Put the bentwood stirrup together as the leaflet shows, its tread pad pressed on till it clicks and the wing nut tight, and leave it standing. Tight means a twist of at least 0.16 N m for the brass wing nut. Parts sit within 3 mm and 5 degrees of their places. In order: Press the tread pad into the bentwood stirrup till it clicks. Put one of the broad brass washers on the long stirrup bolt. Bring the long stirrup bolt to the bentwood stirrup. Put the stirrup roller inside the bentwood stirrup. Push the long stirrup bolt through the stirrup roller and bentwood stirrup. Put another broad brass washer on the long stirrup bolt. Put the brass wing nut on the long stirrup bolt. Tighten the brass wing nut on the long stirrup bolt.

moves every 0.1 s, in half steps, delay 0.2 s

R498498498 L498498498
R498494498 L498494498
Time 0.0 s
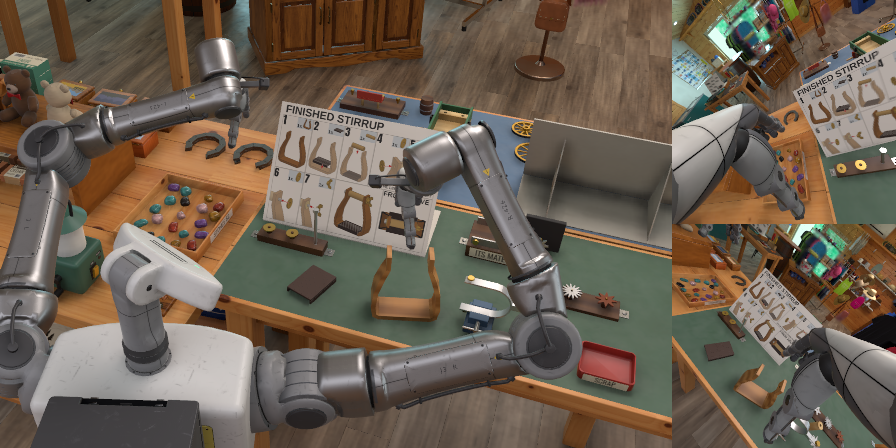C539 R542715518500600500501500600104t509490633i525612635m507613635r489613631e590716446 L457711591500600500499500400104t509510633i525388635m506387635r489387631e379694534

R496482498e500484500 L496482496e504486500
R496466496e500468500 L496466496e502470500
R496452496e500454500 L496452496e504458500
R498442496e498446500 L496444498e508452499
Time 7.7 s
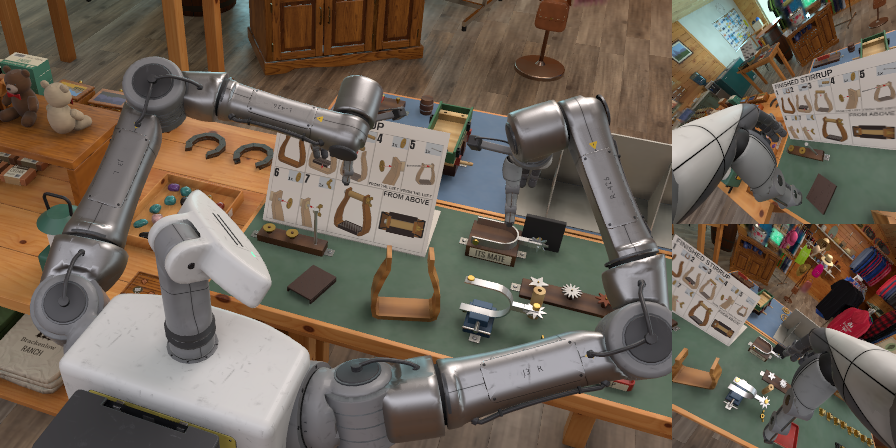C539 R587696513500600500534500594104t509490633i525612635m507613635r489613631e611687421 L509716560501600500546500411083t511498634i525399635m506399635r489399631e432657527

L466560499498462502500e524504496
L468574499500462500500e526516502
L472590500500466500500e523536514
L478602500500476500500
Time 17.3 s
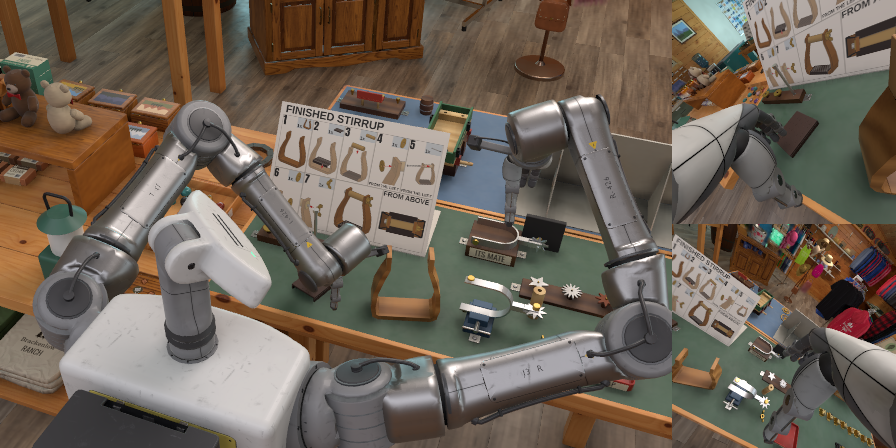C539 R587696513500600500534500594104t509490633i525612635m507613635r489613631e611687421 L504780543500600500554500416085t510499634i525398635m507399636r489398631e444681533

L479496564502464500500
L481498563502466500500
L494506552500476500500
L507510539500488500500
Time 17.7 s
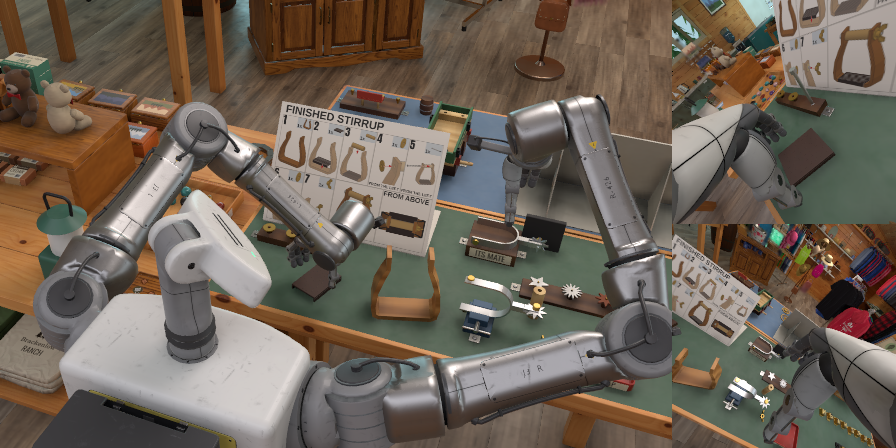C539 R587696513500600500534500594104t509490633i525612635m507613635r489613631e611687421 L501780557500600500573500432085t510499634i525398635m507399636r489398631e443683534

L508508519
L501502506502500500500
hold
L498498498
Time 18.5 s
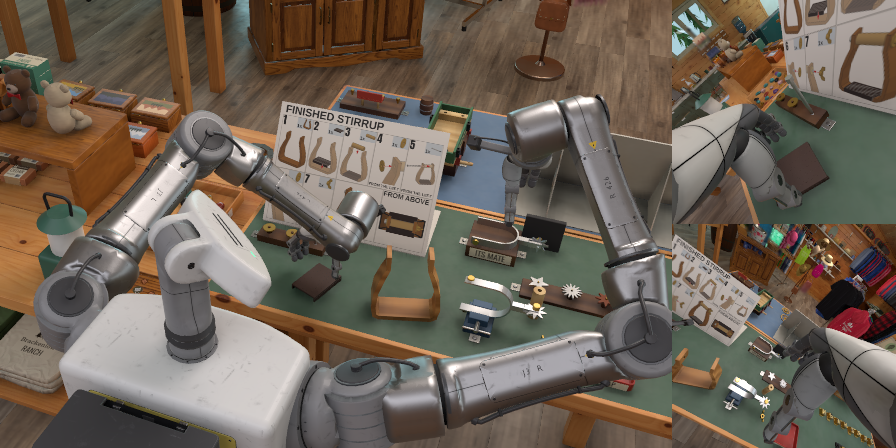C539 R587696513500600500534500594104t509490633i525612635m507613635r489613631e611687421 L502781562500600500577500436085t510499634i525398635m507399636r489398631e445687534

L500538496
L498534498e518524498
L498530498e514520497
L498524498
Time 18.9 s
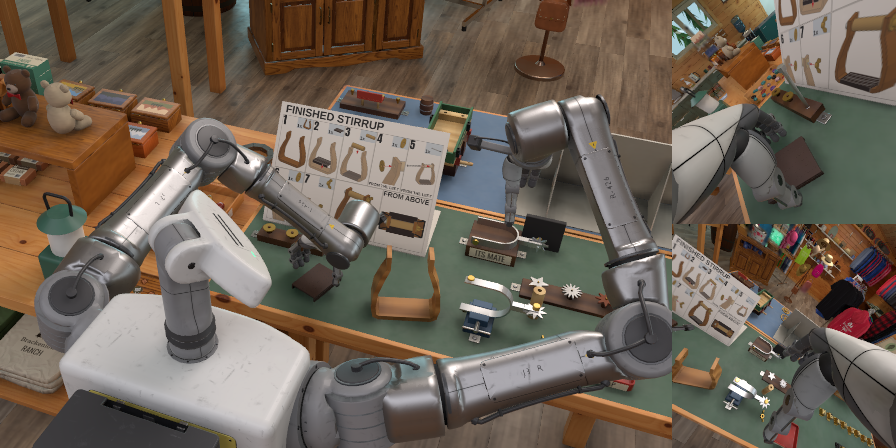C539 R587696513500600500534500594104t509490633i525612635m507613635r489613631e611687421 L502789562500600500577500436085t510499634i525398635m507399636r489398631e447692534

L496514498
hold
hold
Lt500499500i500503500m500501500r500502500
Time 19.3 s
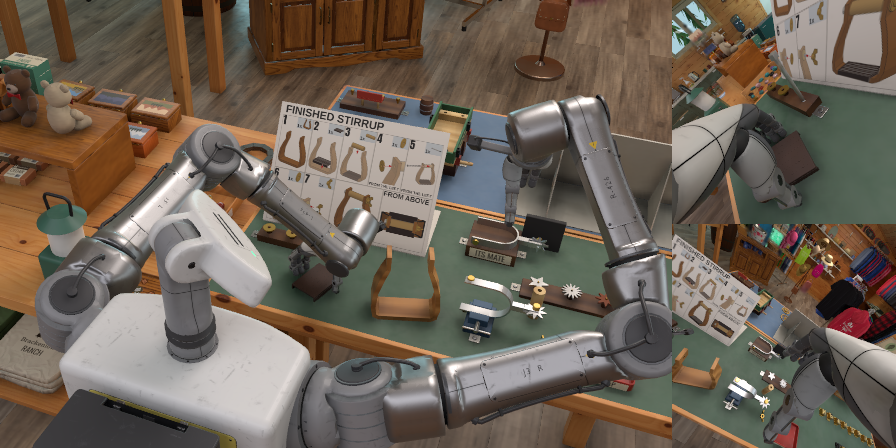C539 R587696513500600500534500594104t509490633i525612635m507613635r489613631e611687421 L502792562500600500577500436085t510499634i525398635m507399636r489398631e448694534

Lt501496500i500506500m500505500r500505500
Lt501493500i500509500m500508500r500508500
Lt502490500i500510500m500511500r500510500
Lt502489500i500506500m500511500r500511500
Lt501496500i500505500m500505500r500505500
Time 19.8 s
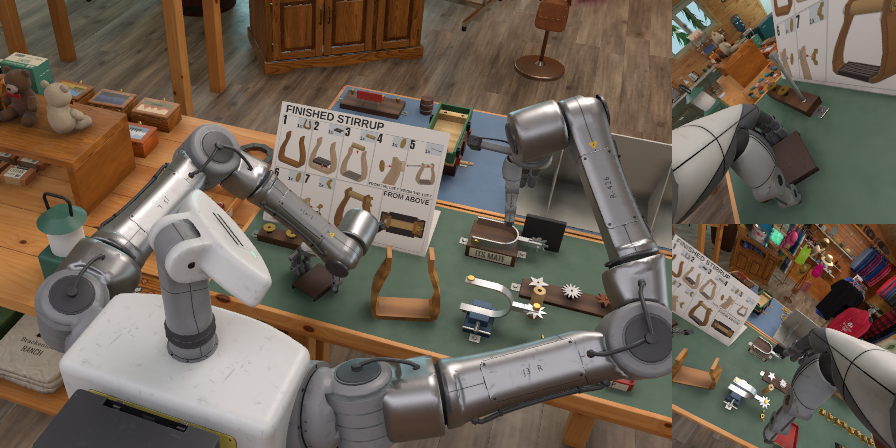C539 R587696513500600500534500594104t509490633i525612635m507613635r489613631e611687421 L502792562500600500577500436073t511494634i525406635m507405636r489404631e448694534

Lt500494500i500504500m500501499r500501500
Lt501477498i499512499m500505499r500502500
Lt503462493i499520498m500509498r500504500
Lt503459491i498522497m500511498r500506499
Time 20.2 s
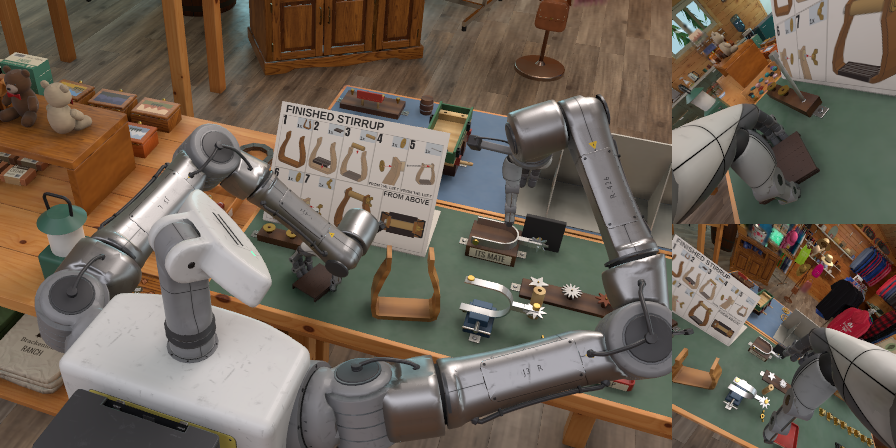C539 R587696513500600500534500594104t509490633i525612635m507613635r489613631e611687421 L502792562500600500577500436064t512490634i525410635m507409635r489409631e448694534

Lt503458490i498525496m500514497
Lt503459491
Lt503460491
Lt503463492i499523497m499513498
Lt502467494i499520498m499511499r500505500
L498496498t501472496i499517498m500510499r500504500
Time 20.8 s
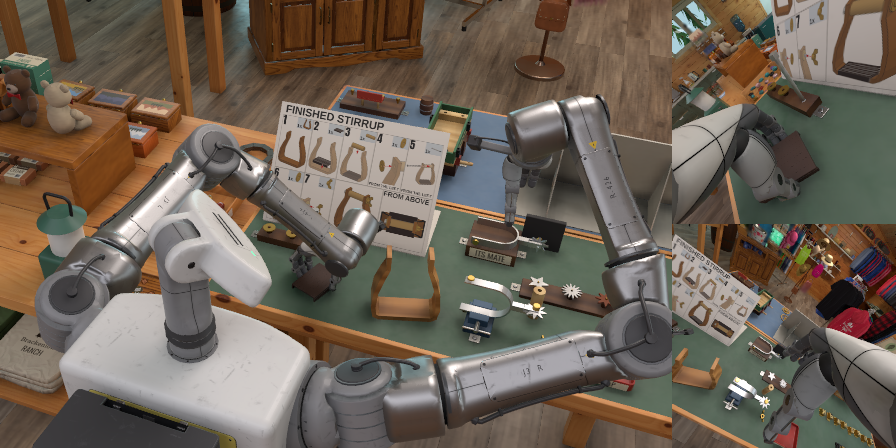C539 R587696513500600500534500594104t509490633i525612635m507613635r489613631e611687421 L502792562500600500577500436063t512489634i525411635m506410635r489410631e448694534

L496486498t501474496i499516498m500509499
L494472496t501475497i499515499
L485460485t501475497m500508499r500503500
L479456468500502500500t501471496i499516498m500509498r500504500
L484460452500512500500t502466494i499519497m500510498
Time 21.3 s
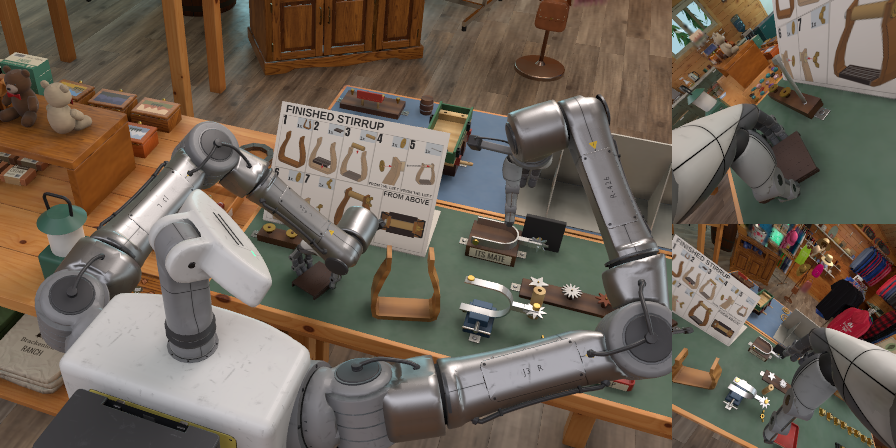C539 R587696513500600500534500594104t509490633i525612635m507613635r489613631e611687421 L502789562500600500577500436063t512490634i525411635m507410636r489410631e446690535

L495472439500524500500t503461492i499522497m499512498r500505500
L508486434500532502500t503460492
L518496433498536502500t503461492
L522500434498538500500t502462493e517488489
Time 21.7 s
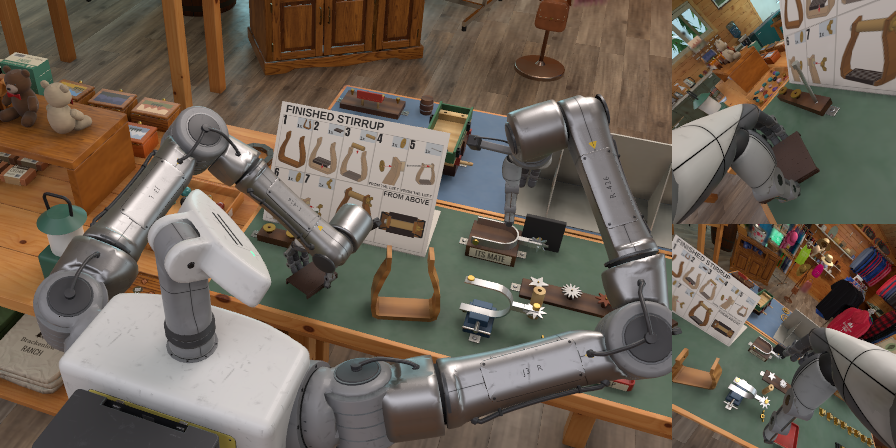C539 R587696513500600500534500594104t509490633i525612635m507613635r489613631e611687421 L500782552500600501569500428063t512490634i525411635m507411635r489410631e443683534

L521502436498540500500t502464493i498520497m500511498
L519502435500540500500t502466494i498519497
L520500433500538500500t502468494i498518497m500510498
L520500433498538500500t501469495i499517498r500504499
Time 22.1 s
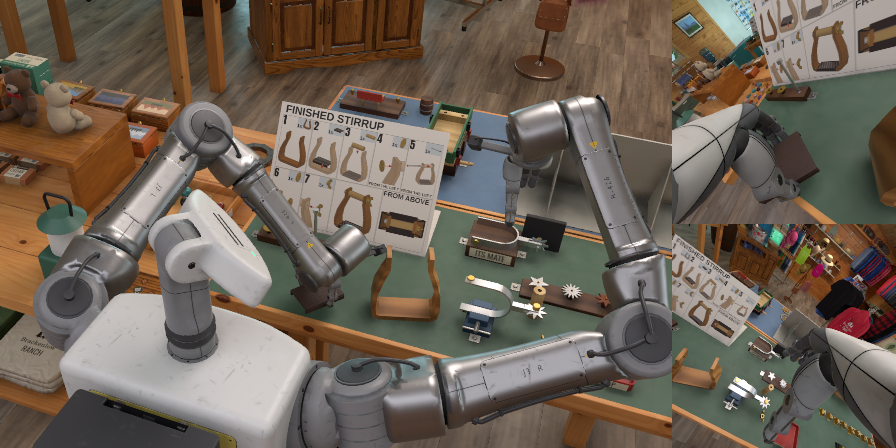C539 R587696513500600500534500594104t509490633i525612635m507613635r489613631e611687421 L505782538500600500547501412063t512490634i525411636m506411635r489410632e447681532

L520500433498538500500t501470495m500509498
L523500436498538500500t501470496i499516498e523498488
L530502434500538498500t501471496m500508499e529498484
L551502440500534498500t501471496e544508478
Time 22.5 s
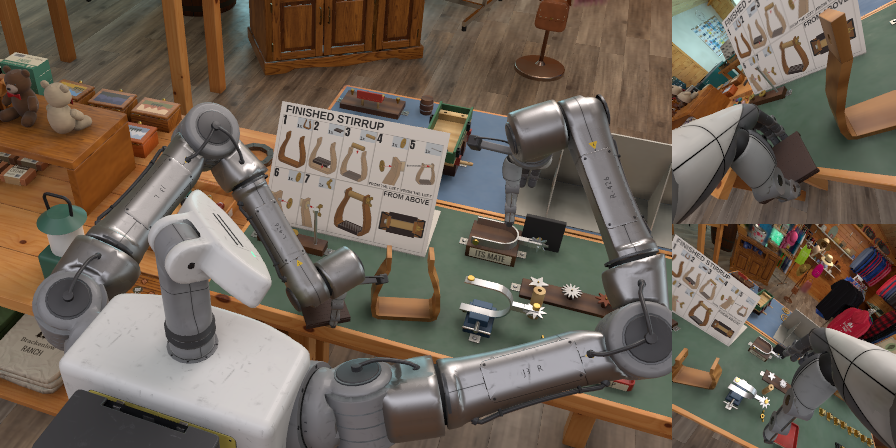C539 R587696513500600500534500594104t509490633i525612635m507613635r489613631e611687421 L509783525499600500521501402063t512490634i525411635m507411635r489410631e451680530

L575502446500530500500t501470496e554514472
L595502466498518500500t501468495i499517498m500509499r500504500e561520467
L604502483498508498500t502466494i499518497m500510498e563526463
L607502493t502464493i499519497e566532459
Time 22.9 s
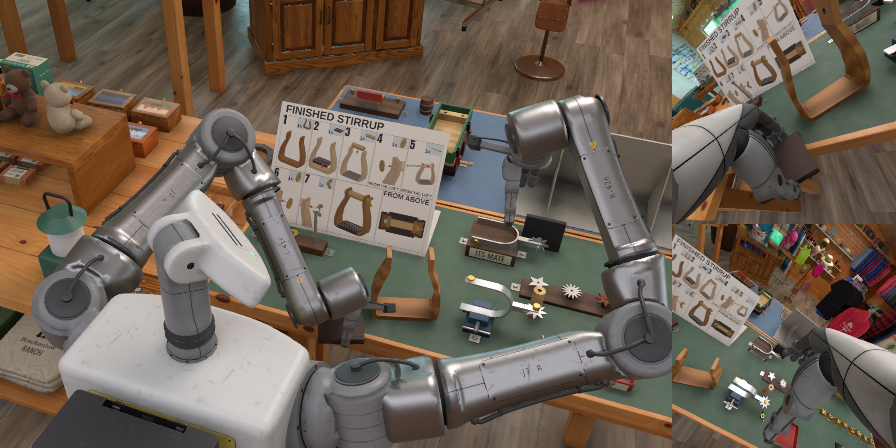C539 R587696513500600500534500594104t509490633i525612635m507613635r489613631e611687421 L522783513499600501497501400063t512490634i525411635m507411635r489410631e462682524

L605500495500500498500t502464493e564534457
L589500495t502464493m499510498e553530460
L566500498t502466494
L536498499t501467494
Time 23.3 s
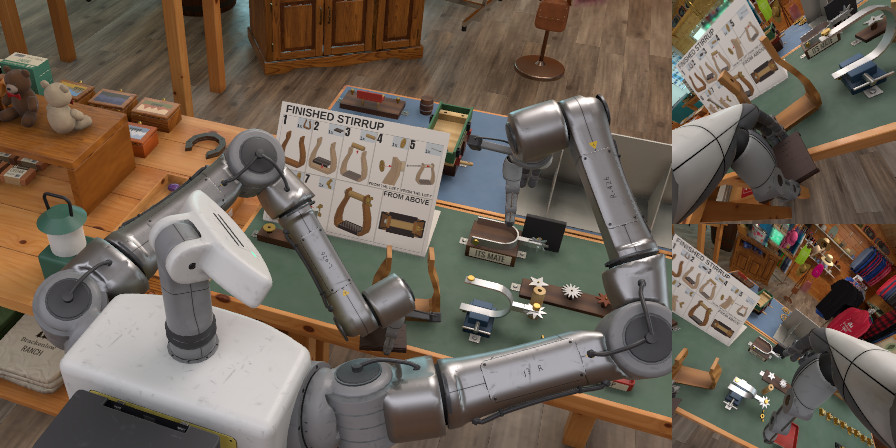C539 R587696513500600500534500594104t509490633i525612635m507613635r489613631e611687421 L544784511499600500496500400063t512490634i525411635m507411635r489410631e474687515

Lt501468495i499518498
Lt501469495i499517498m500509499
Lt501470495i499516498
Lt501470496r500504500
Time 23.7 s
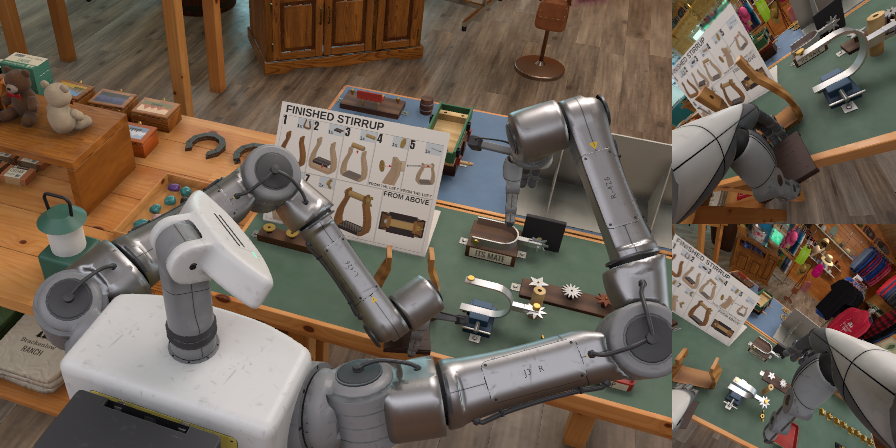C539 R587696513500600500534500594104t509490633i525612635m507613635r489613631e611687421 L551785511500600500496500400063t512490634i525411635m506411635r489410631e477689513

Lt501471495
L498498502t501471496
L498502520502500498500t501471496
L498506542t501470495
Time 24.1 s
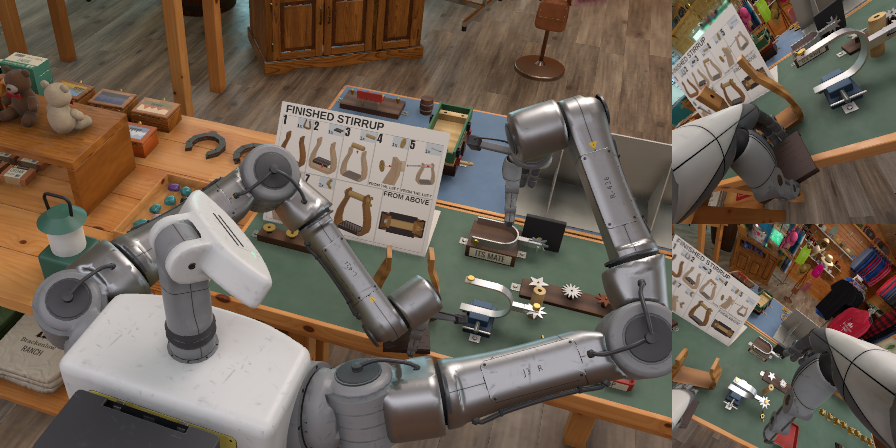C539 R587696513500600500534500594104t509490633i525612635m507613635r489613631e611687421 L551785511500600500496500400063t512490634i525411635m507410636r489410631e477689513

L497510558500500496500t501469495i498517498
L498508566500500496500t501468495
L498504568t501467495i499518498e485512517
L500500566t501467495e489508511
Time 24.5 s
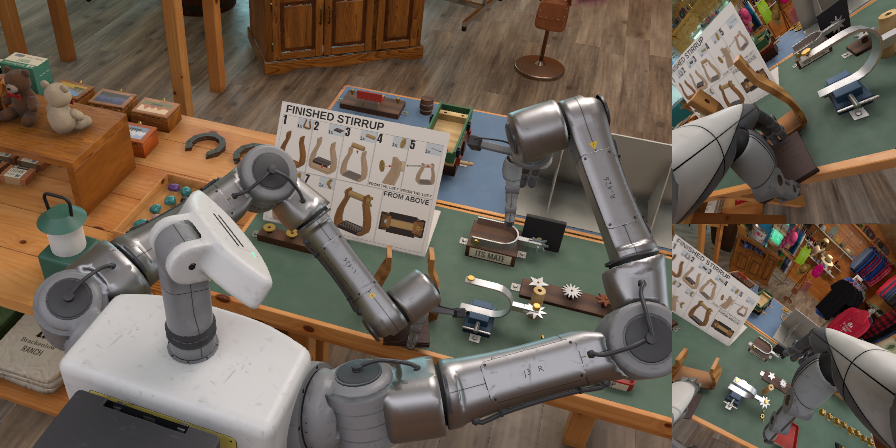C539 R587696513500600500534500594104t509490633i525612635m507613635r489613631e611687421 L551787520501600501496501400063t512490634i525411635m507410636r489410631e473692517

L500496566t501467494m500510498
L499498564t501467494
L498502548t501467495
L498508528502500498500t501468495
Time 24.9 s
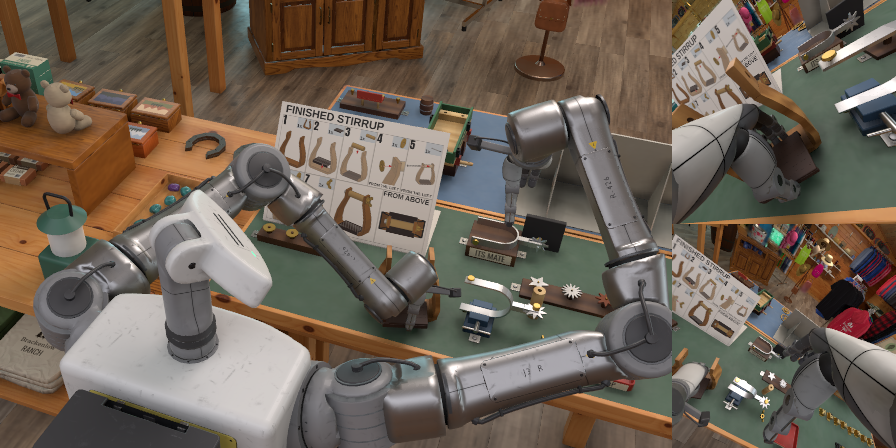C539 R587696513500600500534500594104t509490633i525612635m507613635r489613631e611687421 L552787535502600501496501400063t512490634i525411635m507410636r489410631e471694520

L497510510t501468495
L498514500t501468495
Lt501469495i498517498m499509498
Lt501469495
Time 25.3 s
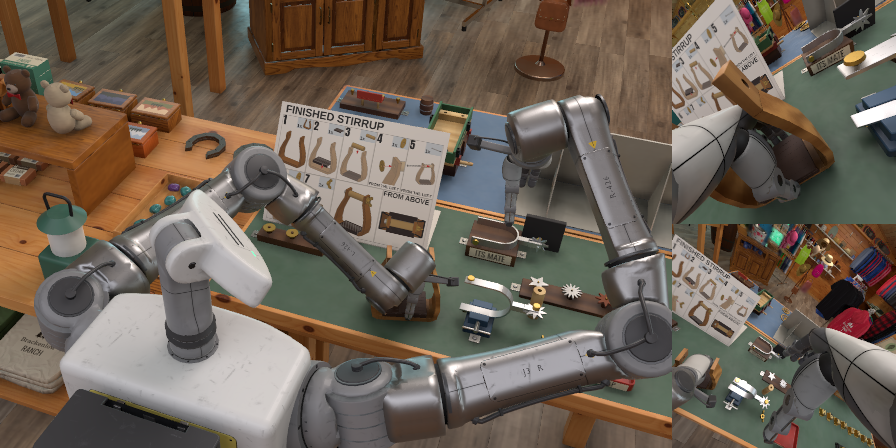C539 R587696513500600500534500594104t509490633i525612635m507613635r489613631e611687421 L552789540502600501496501400063t512490634i525411635m507411635r489410631e470696521

Lt501468495
Lt501467495i499518498m500510499
L496504498t501466494i499519497
L496510498t501466494
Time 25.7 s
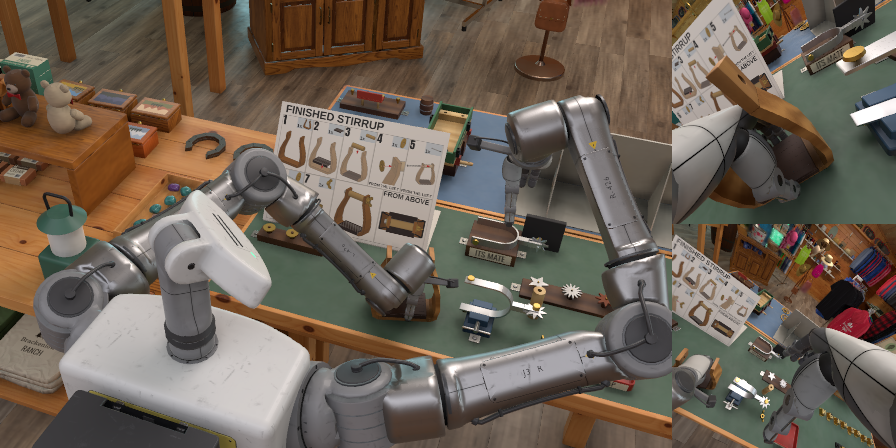C539 R587696513500600500534500594104t509490633i525612635m507613635r489613631e611687421 L552789540502600501496501400063t512490634i525411635m506410635r489410631e470696521

L498518498t501466494
L498524498t501467494
L498528498t501467494
L496528498t501467495
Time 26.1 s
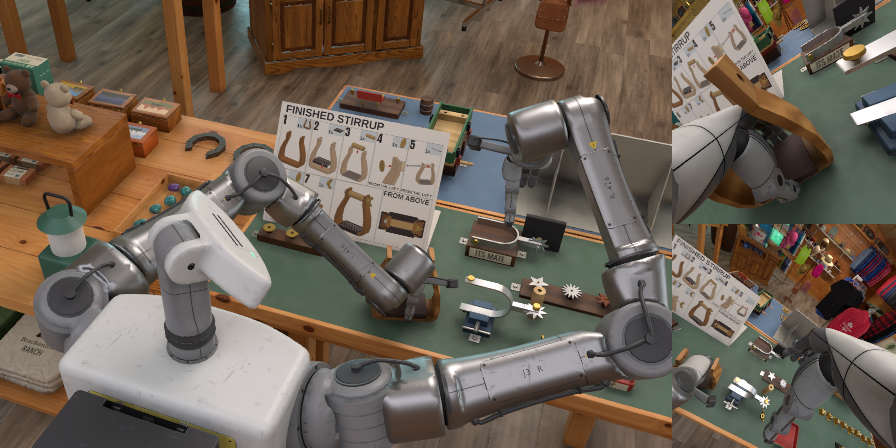C539 R586696512500600500534500594104t509490633i525612635m507613635r489613631e611687421 L552791540502600501496501400063t512490634i525411635m507410636r489410631e470698521

L496528498t501467495i499518498
L496522496t502467495m500509498
L496520496t502468495e511512493
L496510496t502469496
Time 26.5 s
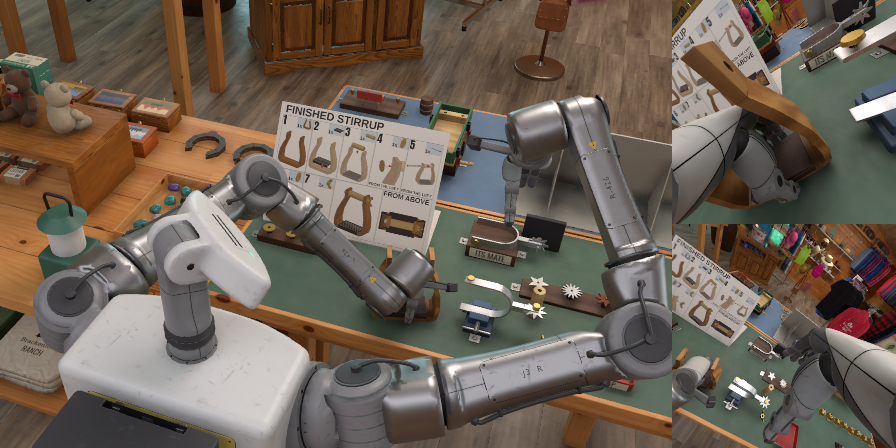C539 R586696512500600500534500594104t509490633i525612635m507613635r489613631e611687421 L552793541503600501496502400063t512491633i525412635m507411635r489410631e471700521

L496500496t502467495
L496488496t502466495i499519498m499510499
L496480496t503466495
L496480498t503466495
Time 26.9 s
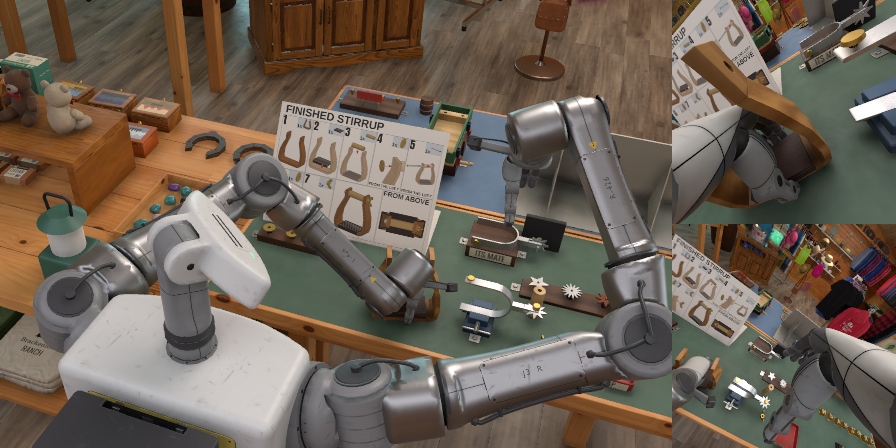C539 R587696513500600500534500594104t509490633i525612635m507613635r489613631e611687421 L552792540502600501496501400063t512490633i525411635m507411635r489410631e471698520

Lt503466494
Lt502467495
Lt502467495
Lt502467495i498518497m500510498
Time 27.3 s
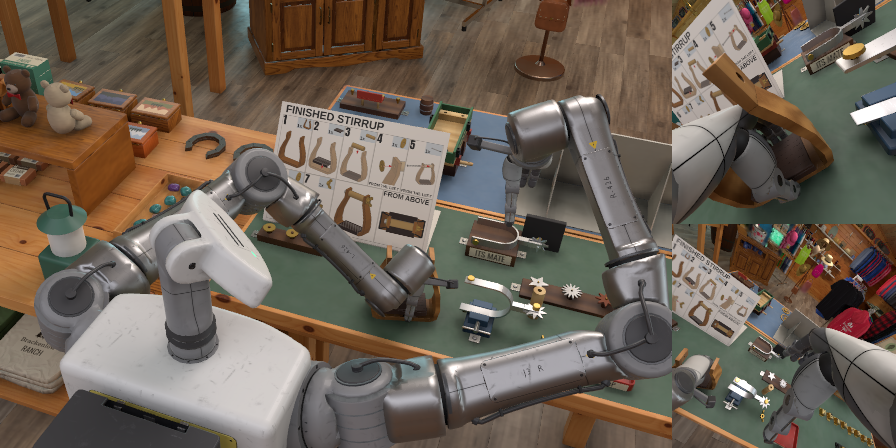C539 R587696513500600500534500594104t509490633i525612635m507613635r489613631e611687421 L552790540502600502496502400063t512490634i525411635m506411635r489410631e470696520

Lt502467495
Lt502468495
L498500498t502468495i499518498
L498504498t502468495
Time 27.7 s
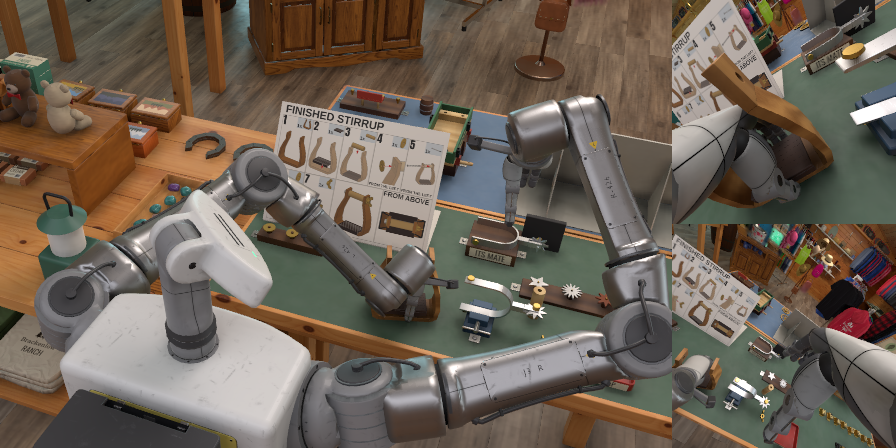C539 R587696513500600500534500594104t509490633i525612635m507613635r489613631e611687421 L552790540502600501496502400063t512490634i525411635m507411635r489410631e470696520

L498506496t502468495
L498506496t501476498i499514499m500507499r500503500
Lt500492500i500505500m500503500r500501500
Lt500501500i500499500m500499500r500499500
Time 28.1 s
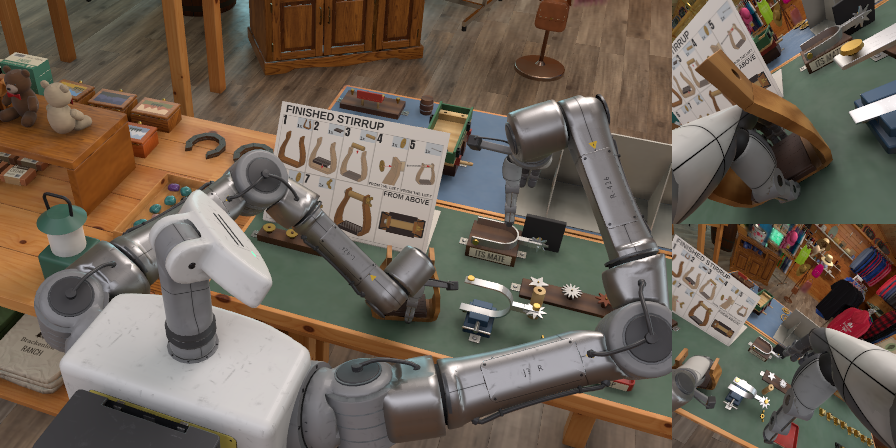C539 R587696513500600500534500594104t509490633i525612635m507613635r489613631e611687421 L552791540502600501496502400063t512490634i525411635m507411635r489410631e471698520

hold
Li500499500m500499500r500499500
Lt500500499i500499500m500499500r500499500
Lt500502500i500497500m500497500r500497500
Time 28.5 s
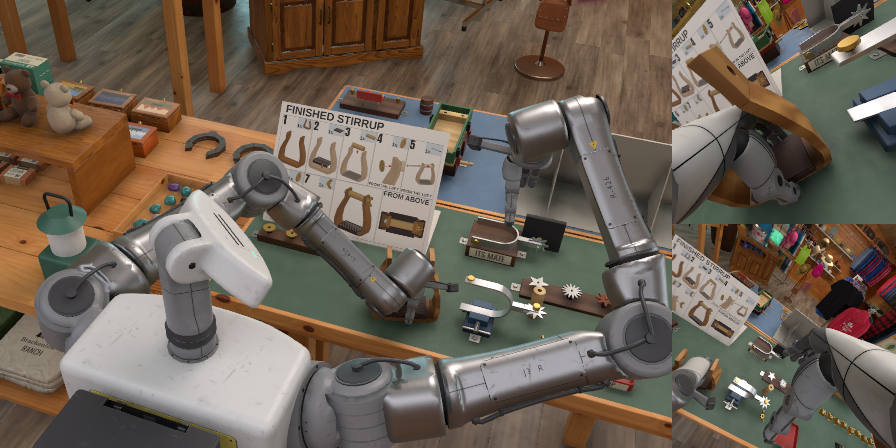C539 R587696513500600500534500594104t509490633i525612635m507613635r489613631e611687421 L552792540502600501496502400067t511493634i525410635m507409635r489408631e471698520

Lt499505500i500493500m500493500r500494500
Lt499504501i500495500m500495500
Lt500501500r500497500
Lt500498500
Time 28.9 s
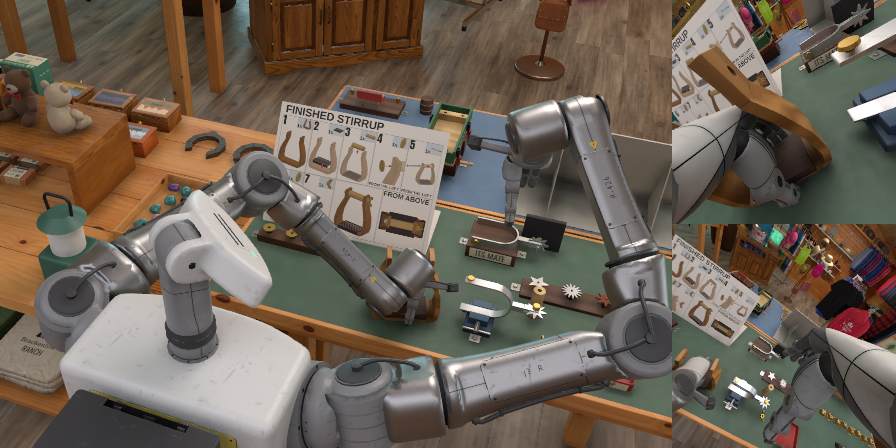C539 R587696513500600500534500594104t509490633i525612635m507613635r489613631e611687421 L552792540502600501496502400076t511496633i525404635m507404636r489404632e471698520

hold
hold
hold
L497498494
L497498490
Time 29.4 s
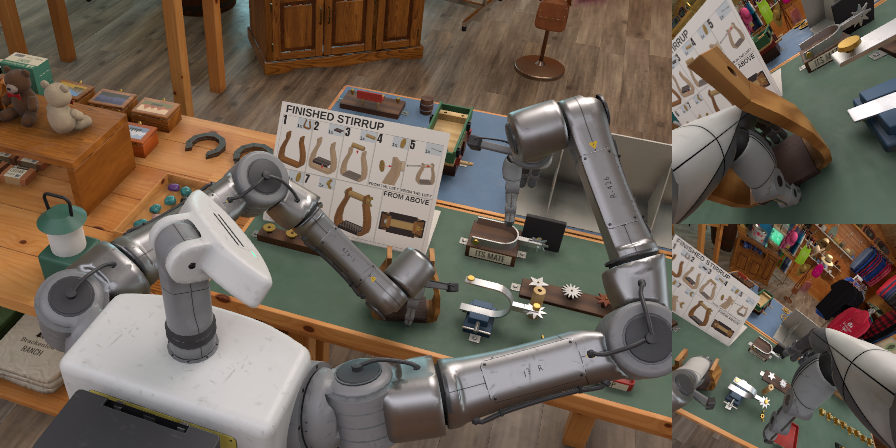C539 R587696513500600500534500594104t509490633i525612635m507613635r489613631e611687421 L552792540502600501496502400076t511495634i525403635m507403636r489402632e471698520

L497498488
L497498488
hold
hold
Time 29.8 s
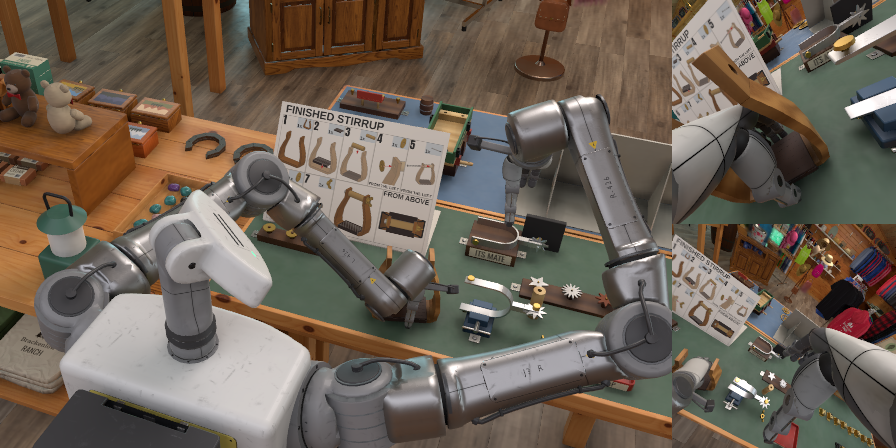C539 R587696513500600500534500594104t509490633i525612635m507613635r489613631e611687421 L552792538502600502496502400076t511495634i525403635m507403636r489402632e471698520

hold
L498498500t501495500i500504500m500503500r500503500
L498498502t501494500i500507500m500507500r500506500
Lt501494500i500505500m500510500r500509500
Lt501495501i500498500m500505500r500505500
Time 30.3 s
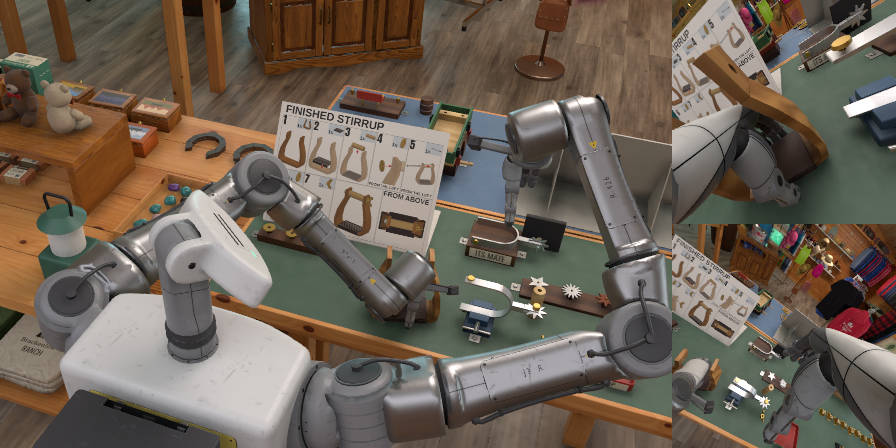C539 R587696513500600500534500594104t509490633i525612635m507613635r489613631e611687421 L552792538502600501496502400070t512492634i525406635m507405636r489405632e471698520

Lt500492500i500503500m500501499r500501500
Lt502475498i499513500m500504499r500502500
Lt503462493i498522498m500510498r500504499
Lt503459491i498522497m499512498r500506499
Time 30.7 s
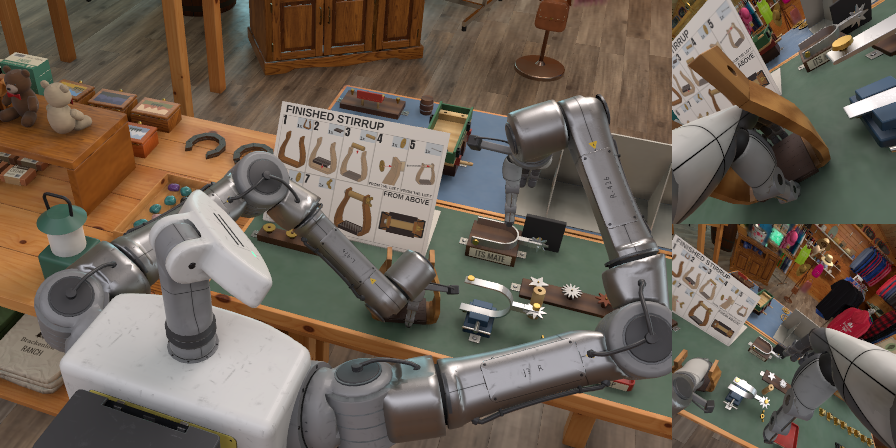C539 R587696513500600500534500594104t509490633i525612635m507613635r489613631e611687421 L552792538502600501496501400065t512489634i525409636m507408635r489407632e471698520

Lt504455488i498525496m499514497r500507499
L496502500t504452486i499527495m499515497r500508500
L496508500t504453487i499526496m500514498
L496512500t503457489i499524496m500513498r500507500
L496518500t502463491i498520497m500511498r500506500
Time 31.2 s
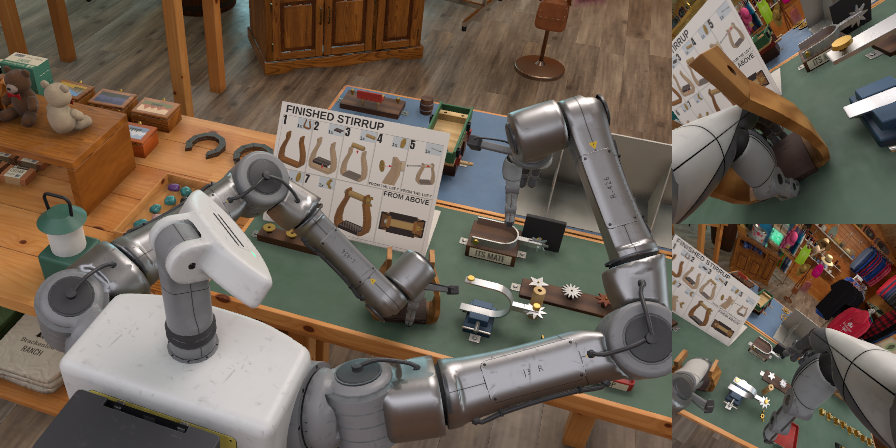C539 R587696513500600500534500594104t509490633i525612635m507613635r489613631e611687421 L552792538502600501496502400062t512488634i525410636m506409635r489408631e471698520

L496522500t501469494i499517498m500509499r500505500
L496526498t501474496i499514499m500507499e511516493
L496526498t501477497i499512499m500506499r500503500
L496522498t501478498i499511500m500505500
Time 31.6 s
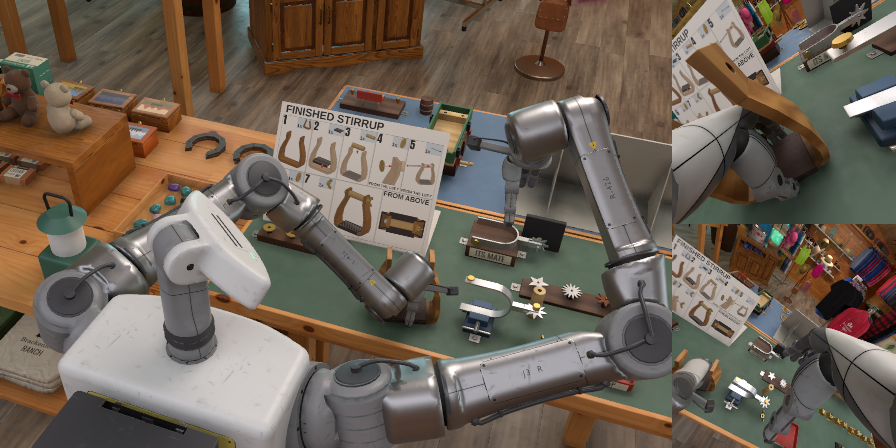C539 R586696512500600500534500594104t509490633i525612635m507613635r489613631e611687421 L552792538503600502496502400063t512489634i525410635m507409635r489408631e471699520

L496512498t501475497i499513499m500506500r500504500
L496500498t502468495i499517498m500508499
L496490498t503461492i499521498m499511499r500506500
L496482498t504458490i498523497m499512498
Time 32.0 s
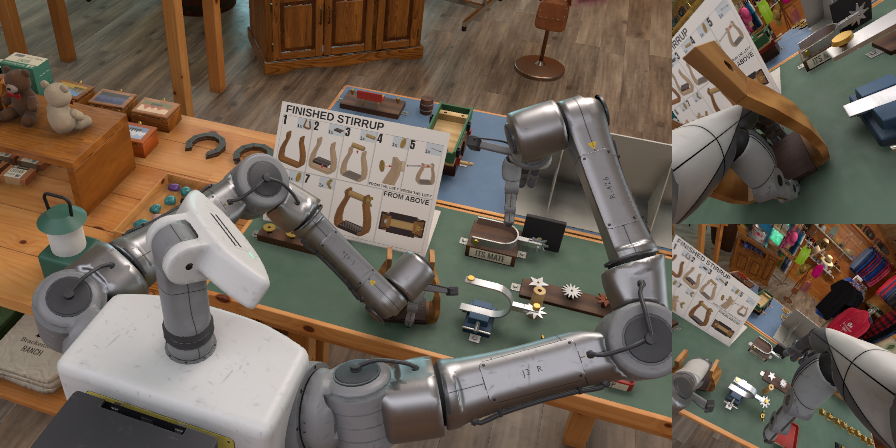C539 R587696513500600500534500594104t509490633i525612635m507613635r489613631e611687421 L552792538502600501496501400063t512489633i525410635m507409635r489408631e471698520

L496482498t503458490
Lt503460491i498522497m500511498
L496492498t503463492i499521497
Lt502466494i499519498m500509499r500505499
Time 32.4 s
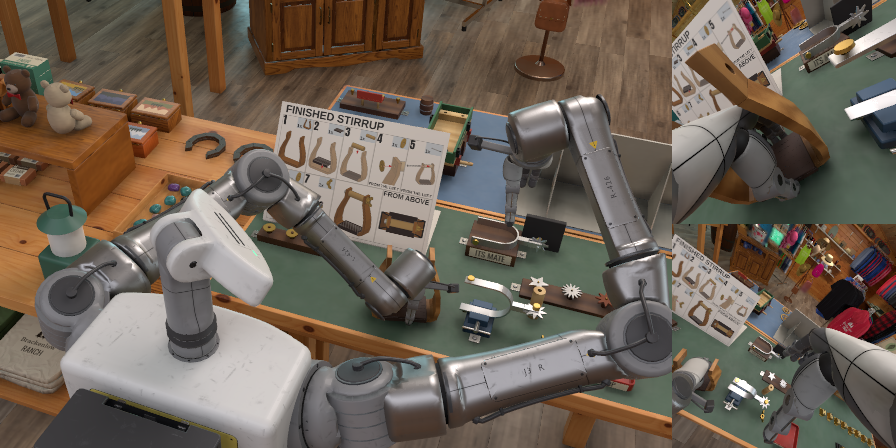C539 R587696513500600500534500594104t509490633i525612635m507613635r489613631e611687421 L552790538502600501496501400063t512488634i524409635m506409635r489408632e471696520

L498496500t502470495i499517499m500508499
Lt501473496i499515499m500507499r500504500
Lt501475496i499514499
Lt501474497
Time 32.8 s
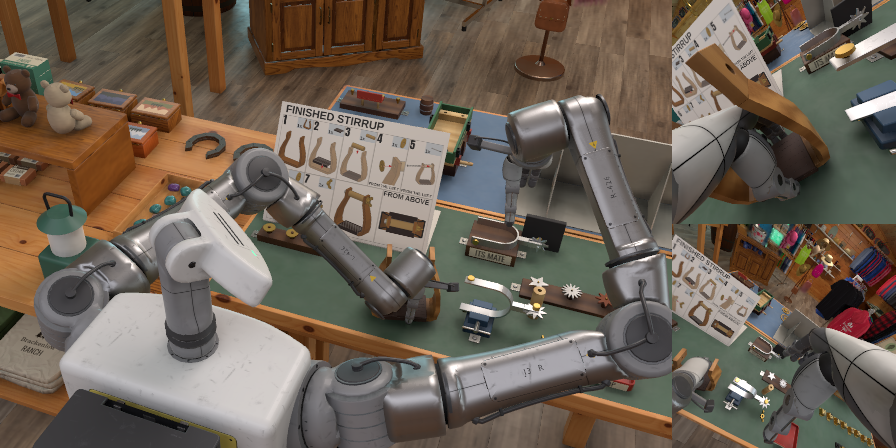C539 R587696513500600500534500594104t509490633i525612635m507613635r489613631e611687421 L552790538502600501496502400063t512488634i525409636m506408635r488408631e471696520

Lt501472496i499515499
L494496499t502467494i499518498m500509499
L477490506500502500500t502464492i499520497m500510498r500505499
L453486512500506500500t503461491i499522497m500511498r500506499
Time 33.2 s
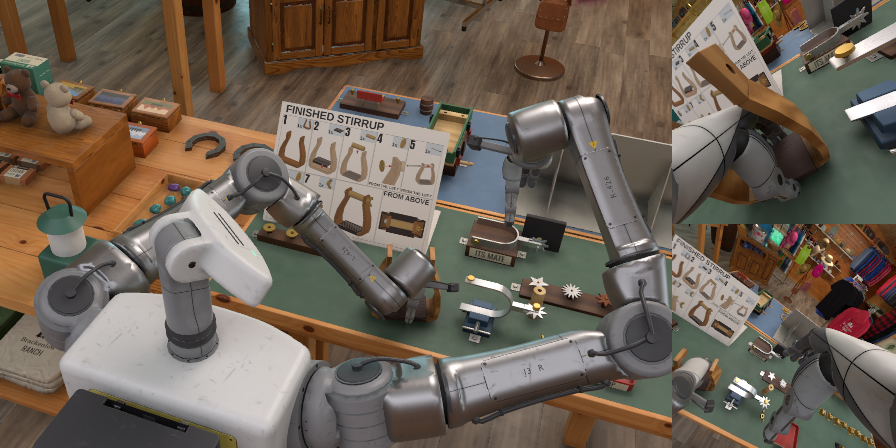C539 R587696513500600500534500594104t509490633i525612635m507613635r489613631e611687421 L552790538502600501496502400063t512489634i525409636m507408635r488408632e471696520

L424488522500510500500t503460491e441470539
L401494528500512500500t503461491e424470546
L391498533500512500500t502463492i499520497m500510498e412474549
L391498533498512502500t502467494i499518498m500509499r500505500e406480546
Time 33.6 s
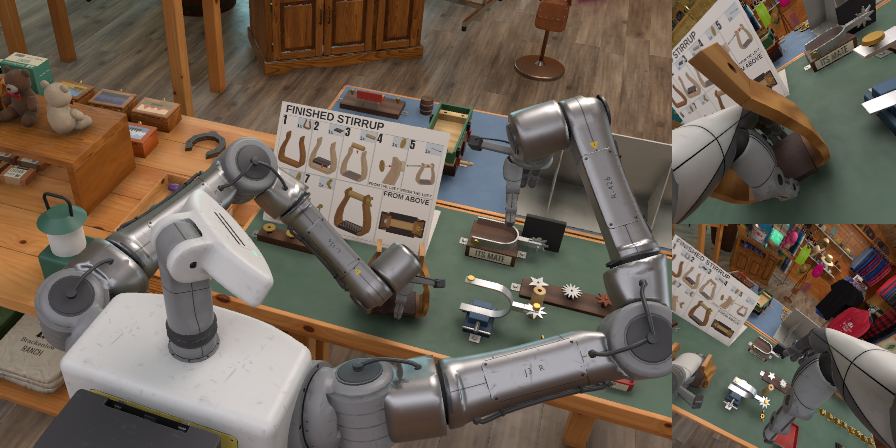C539 R587696513500600500534500594104t509490633i525612635m507613635r489613631e611687421 L542788541503600502491502400063t512488634i525410636m507409635r488408631e459690528

L393500533498512502500t501469495i499517499m500508499e404482540
L393500533500512502500t501471495i499515498e405486534
L393498531500514500500t501473496i499514499m499507499r500504500e399488530
L391498531500514500500t501474496e394488525
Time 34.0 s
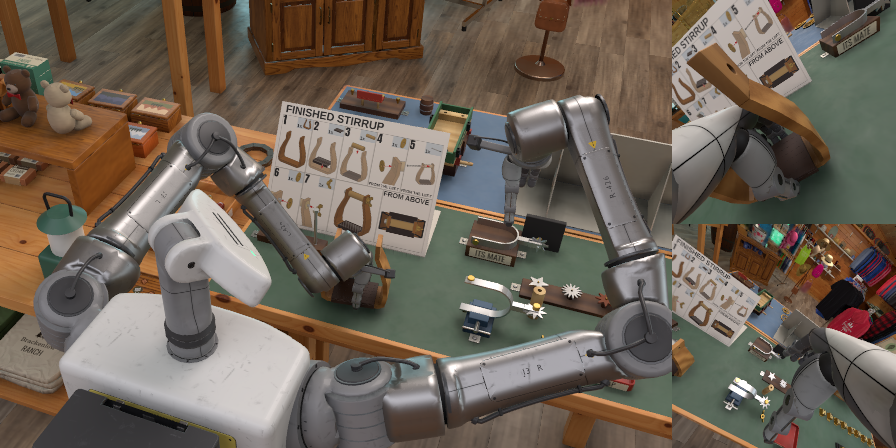C539 R587696513500600500534500594104t509490633i525612635m507613635r489613631e611687421 L520789549503600501482502402063t512488634i525409636m507408635r489408631e439686536

L391500533498512500500t501473496e392492519
L395500531498512500500t501470495i499516498m500508499e395498513
L414502525500510502500t502466494i498519498m500510499r500505500e415500507
L436504519500508502500t502464492i498520497m500510498e440502503
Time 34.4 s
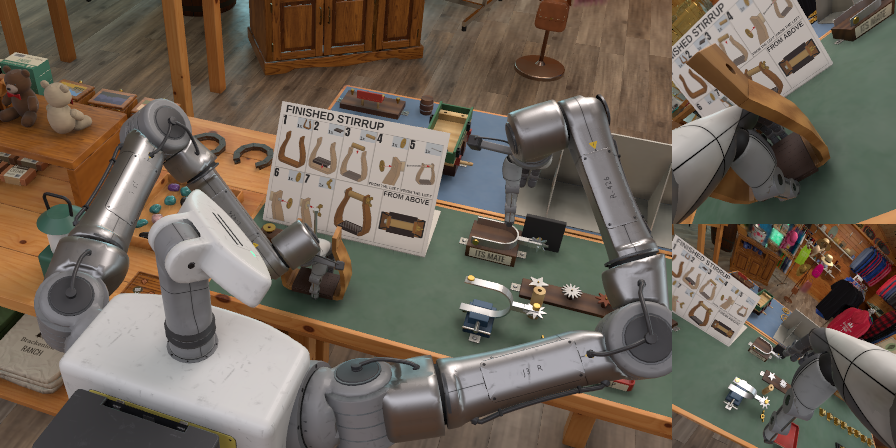C539 R587696513500600500534500594104t509490633i525612635m507613635r489613631e611687420 L498789556503600501473502404063t512488634i525409636m506408635r489408631e416684541

L465512509t502464492e470512503
L486518503t501474496i499514499m500507499r500504500e490516505
L496514500t500493500i500504500m500502500r500501500e506512502
Lt500501500i500499500m500499500r500499500
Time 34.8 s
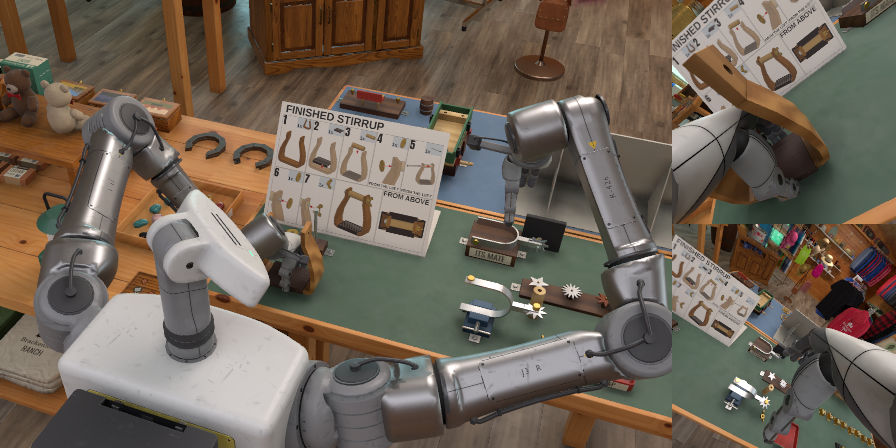C539 R587696513500600500534500594104t509490633i525612635m507613635r489613631e611687420 L487791559502600501468502405063t512488634i524409635m507408635r488408632e408686542

hold
Lt500500499i500499500m500499500r500499500
Lt500501500i500499500m500499500r500498500
L498500498t500502500i500497500m500497500r500496500
